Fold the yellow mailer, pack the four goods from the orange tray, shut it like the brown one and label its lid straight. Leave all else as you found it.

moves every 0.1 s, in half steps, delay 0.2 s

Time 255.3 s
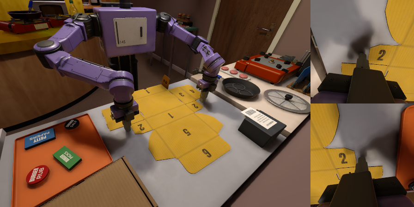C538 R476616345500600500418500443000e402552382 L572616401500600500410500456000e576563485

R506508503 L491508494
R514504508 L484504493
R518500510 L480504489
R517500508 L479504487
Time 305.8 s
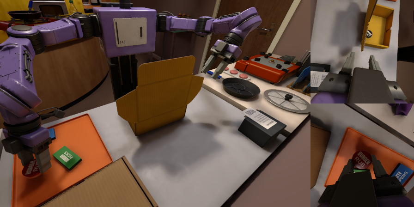C538 R417604299493596474404500528056e382540385 L559565377454586478451497587045e574534471

R581464600503468500500
R584474606503466500500
R586478607503466500500
R587480606500466500500e487496507
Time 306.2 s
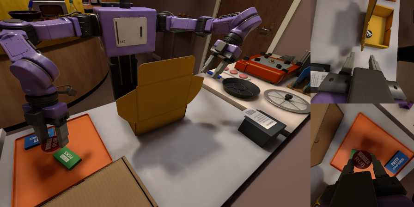C538 R429595313497596473401500513056e374536389 L559565377454586478451497587045e574534471

R588482604501466501500e499496501
R594482601501466501500e507498496
R601482594503466500500
R608486587501468499500
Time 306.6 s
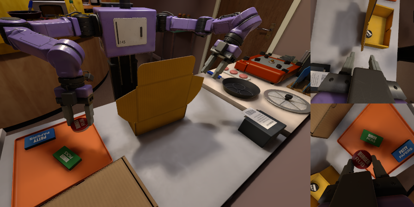C538 R443591331502596473400500493056e371534390 L559565377454586478451497587045e574534471

R614488578501468499500
R619492567500466500500e568492471
R623494560500466500500e580494470
R628496550500466500500e588500471
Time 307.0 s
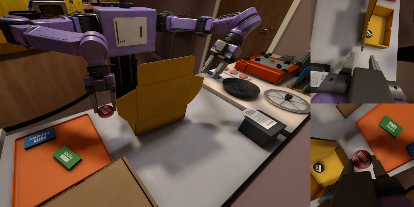C538 R461589345507596475403500474056e377533388 L559565377454586478451497587045e574534471

R629498543501468499500e599498474
R629508537501476499500e606506478
R623522535
R598556523499494499500
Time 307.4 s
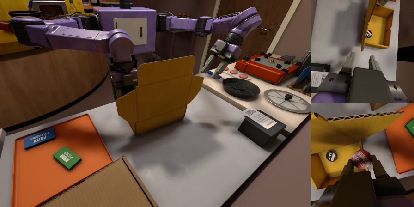C538 R482588354511597477410500456056e392532383 L559565377454586478451497587045e574534471

R567590512e564540495
R534614500e537554500
R514618494e521560501 Le499508499
R504602493
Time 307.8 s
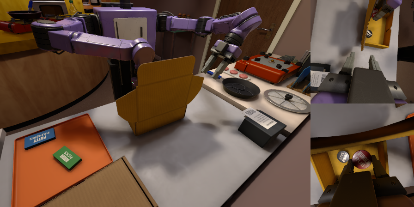C538 R498598358512597477412500452056e408534381 L559565377454586478451497587045e574534471

R500578494
R500546497
hold
hold
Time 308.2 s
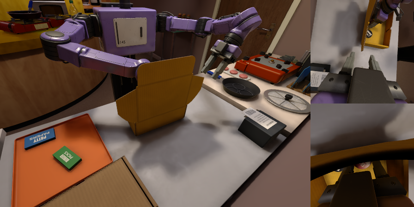C538 R500614357512597477412500452056e412543381 L559565377454586478451497587045e574535471

hold
hold
hold
R499498499500500500510
R499498499500500500509
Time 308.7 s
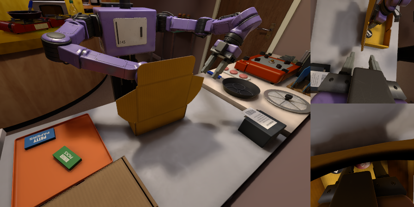C538 R500616357513596477412500452056e412544381 L559565377454586478451497587045e574535471

hold
R500500500
R499490501
R499474504
R497444506e487478499
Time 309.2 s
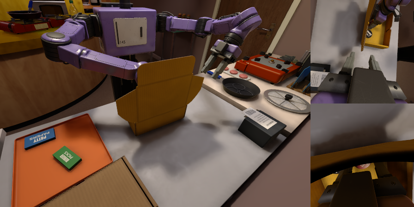C538 R499616356513596477412500452065e412544381 L559565377454586478451497587045e574535471

R497414509e486464497
R487392510e479454499
R475382511e469446500
R453398510501494501500
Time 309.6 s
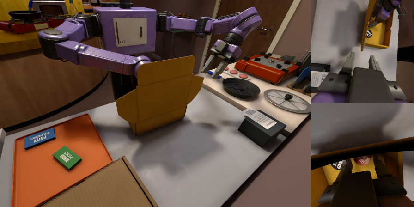C538 R499608357513596477412500452065e410541381 L559565377454586478451497587045e574535471

R429432509504480504500
R411466505507468510500
R402488502509460511500e414504513
R401498501510456513500e419510516
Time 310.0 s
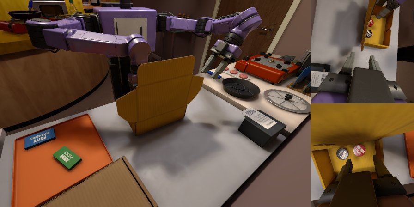C538 R493591359513597478414500449065e402533381 L559565377454586478451497587045e574535471

R401500503510456513500e418512520
R401502503510456513517e424510523
R401502501510456513500e427508526
R401504498510454513500e431512527
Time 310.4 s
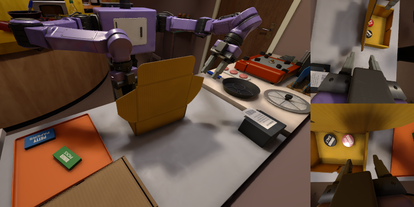C538 R477589359511598485428498430065e388534384 L559565377454586478451497587045e574535471

R401504492510454513500
R401504489509454511500
R402506485507456513500
R404506481507456513500
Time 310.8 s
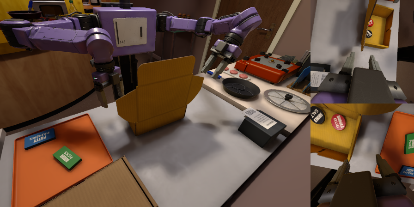C538 R460589359508599493449498414082e376535388 L559565377454586478451497587045e574535471

R407506475506456511500
R408506471506454508500
R409508467501454504500
R412508464501454501500
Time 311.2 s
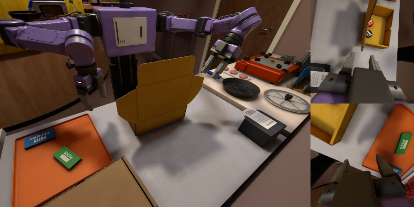C538 R444590356502600498474499404082e367536393 L559565377454586478451497587045e574535471

R411510460500454500500
R413508457500454500500e469510526
R415510455499454501500e472510523
R415510455499454501500e478508523
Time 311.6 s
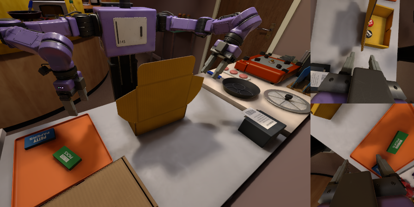C538 R429592349501600500500500400082e360537398 L559565377454586478451497587045e574535471

R415510455499454501500e480504520
R415510455499452501500e483502517
R415512455499452501500e486502514
R416520457500456500500e490502510
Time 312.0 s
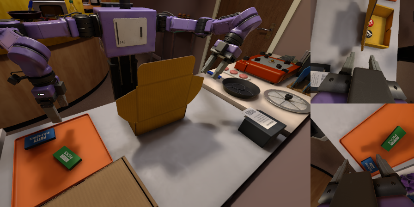C538 R414593342501600500527500404082e356538402 L559565377454586478451497587045e574535471

R421532458500460500500e494504509
R435542466500470500500e497506506
R456548476499482501500e500508503
R477542489499492501500e501506499
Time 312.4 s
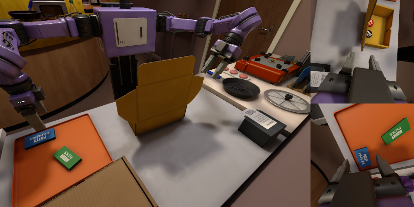C538 R400596334501600500551500414082e354538404 L559565377454586478451497587045e574535471

R491526494e501504501
R499510499e501504501
hold
hold
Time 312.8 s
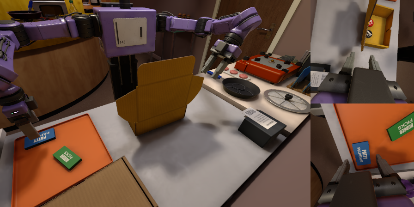C538 R394604331500600500558500419082e354539404 L559565377454586478451497587045e574535471

hold
R504508501500500500489
R510518501
R516536504
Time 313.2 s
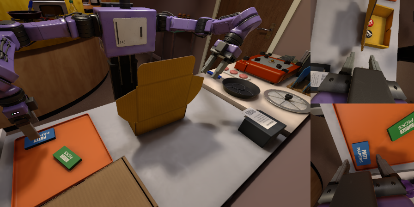C538 R395604331500600500558500419082e354540404 L559565377454586478451497587045e574535471

R516546504
R511546503
R507536501
R503522500
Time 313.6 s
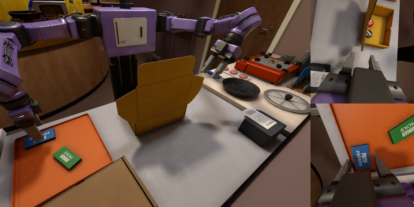C538 R396609331500600500558500419071e355541403 L559565377454586478451497587045e574535471

hold
hold
hold
R500508500
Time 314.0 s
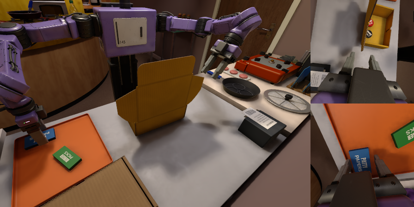C538 R397614331500600500558500419071e356541402 L559565377454586478451497587045e574535471

R499516501
R499518501
R500514500
hold
hold
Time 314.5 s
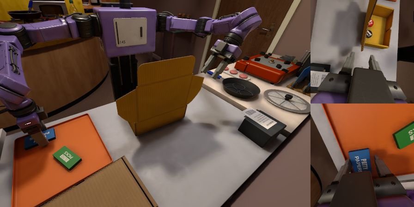C538 R397616332500600500558500419071e356542402 L559565377454586478451497587045e574535471

hold
R499500501500500500484
hold
hold
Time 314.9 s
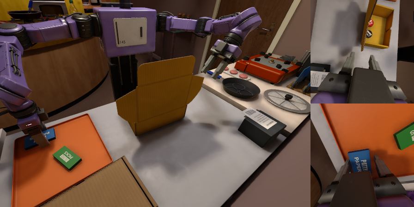C538 R397616331500600500558500419071e356542402 L559565377454586478451497587045e574535471

hold
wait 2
R500480500500500500506
R501458501
R511426506
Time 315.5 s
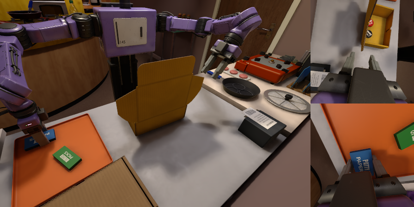C538 R397616332500600500558500419058e356542402 L559565377454586478451497587045e574535471

R526406514
R553406529500502500500
R579420542
R602444553500504500500
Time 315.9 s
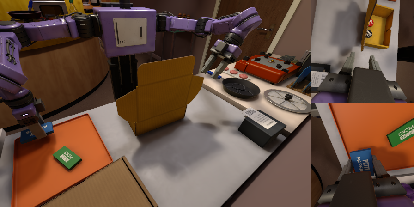C538 R399605333500600500558499419058e355540403 L559565377454586478451497587045e574535471

R614460559
R619472564501504499500e525498472
R619474564501504499500e532498467
R619476564501504499500e544498462
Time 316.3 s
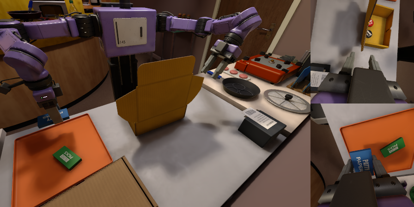C538 R416595342500600499556499417058e356538402 L559565377454586478451497587045e574535471

R621476563500504500500e551496457
R622480561501504501500e558496456
R623484560500504500500
R623486557501504499500
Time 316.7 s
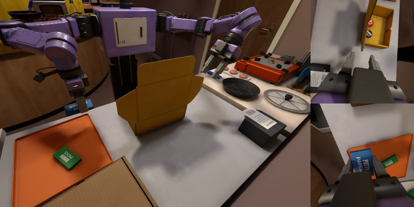C538 R436591352500600499554499416058e362537396 L559565377454586478451497587045e574535471

R623490557501504499500
R625492556501506499500e590492457
R625496556
R628496553500504500500
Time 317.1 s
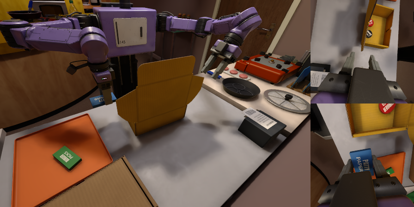C538 R457589362500600500552500415058e375536388 L559565377454586478451497587045e574535471

R626498552499504499500
R626498552499504499500e613490479
R626500552499504499500e616494488
R626498552500504500500e620500495
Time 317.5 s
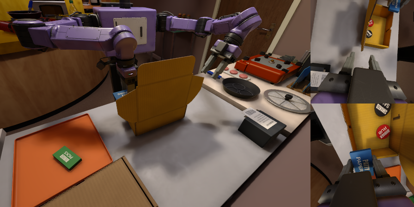C538 R478588371500600500550500413058e393534382 L559565377454586478451497587045e574535471

R628500550
R625506550500502497500
R619522547e616510519
R592556538e586530518
